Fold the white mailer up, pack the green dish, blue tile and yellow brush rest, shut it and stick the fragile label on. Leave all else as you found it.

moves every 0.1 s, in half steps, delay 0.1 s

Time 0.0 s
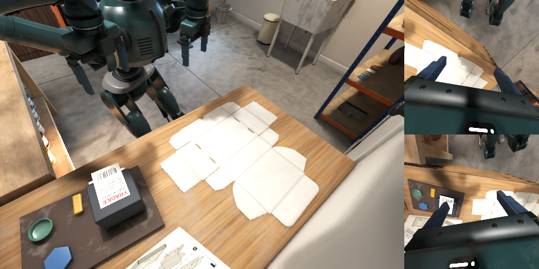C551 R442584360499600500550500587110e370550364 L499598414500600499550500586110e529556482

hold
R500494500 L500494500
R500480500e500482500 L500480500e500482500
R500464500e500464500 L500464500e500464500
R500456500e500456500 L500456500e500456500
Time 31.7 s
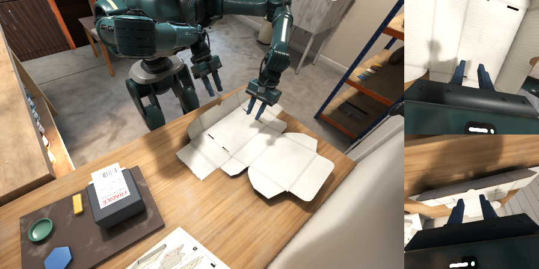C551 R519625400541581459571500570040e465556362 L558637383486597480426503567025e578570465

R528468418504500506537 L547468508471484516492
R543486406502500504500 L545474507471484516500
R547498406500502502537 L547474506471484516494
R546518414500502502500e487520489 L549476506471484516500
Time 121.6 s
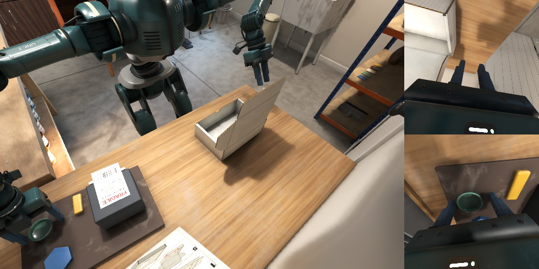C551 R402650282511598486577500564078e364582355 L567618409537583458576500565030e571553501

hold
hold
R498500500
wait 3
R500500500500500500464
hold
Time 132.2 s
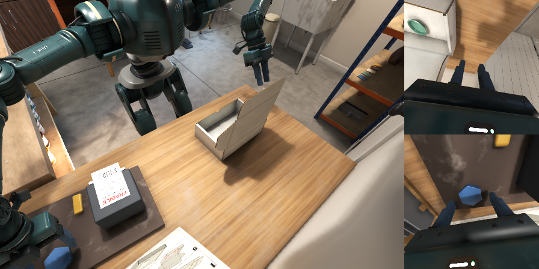C551 R419644266511598486580500560079e387578342 L567618409537583457576500565030e571553501

R504530496
R502516498
hold
R500500500
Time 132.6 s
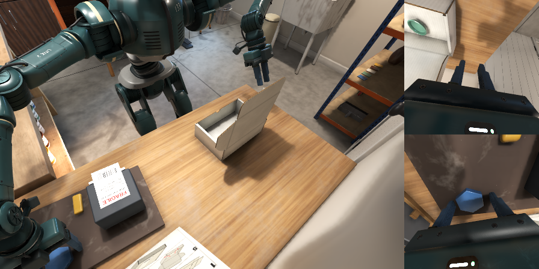C551 R420650265511598486580500560079e389580341 L567618409537583458576500565030e571553501

hold
R500500500500500500464
hold
hold
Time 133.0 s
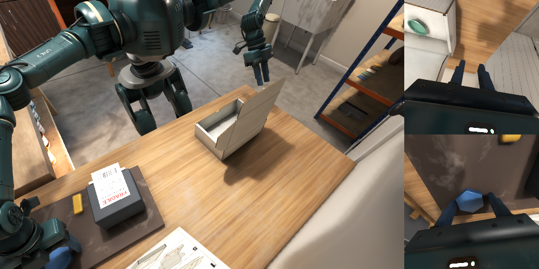C551 R420650265511598486580500560070e389580341 L567618409537583458576500565030e571553501

hold
hold
hold
R500496500
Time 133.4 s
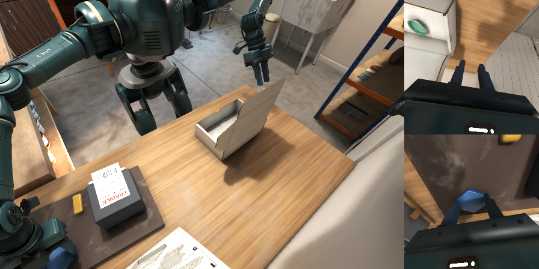C551 R420650265511598486580500560054e389580341 L567618409537583458576500565030e571553501

R502478500
R504456502
R506426506
R511406513
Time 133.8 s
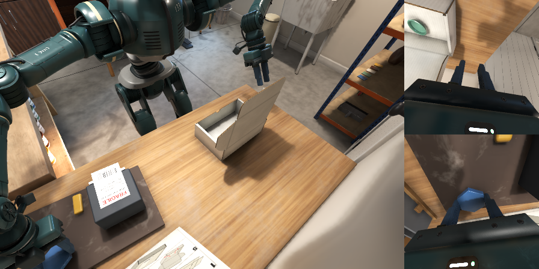C551 R420643265511598486580500560054e388579341 L567618408537583458576500565030e571553501

R528414530500496502500e483468509
R550436548500494502500e481472511
R565466563500492500500
R572490571502490500500
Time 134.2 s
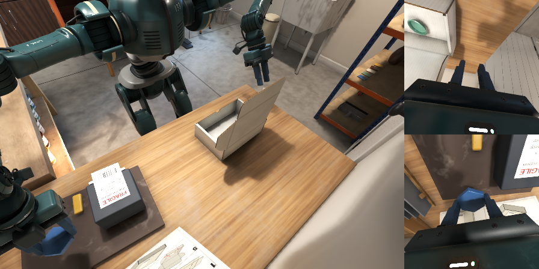C551 R428627273511598486578501563054e383572344 L567618409537583458576500565030e571553501

R576500574502490500500
R578500574500490498500
R578500576500490498500e504492500
R576500576502490498500e516486495
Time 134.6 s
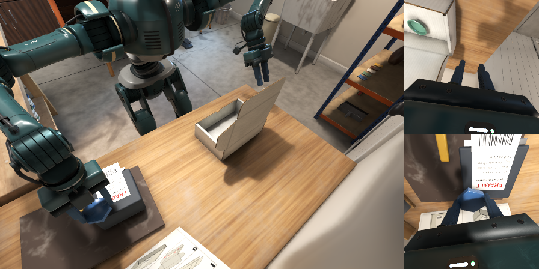C551 R445626290512598487573501568054e381572345 L567618409537583458576500565030e571553501

R578500574502490500500
R578500574500490500500
R576502576500490500500
R576500576502490498500e543484487
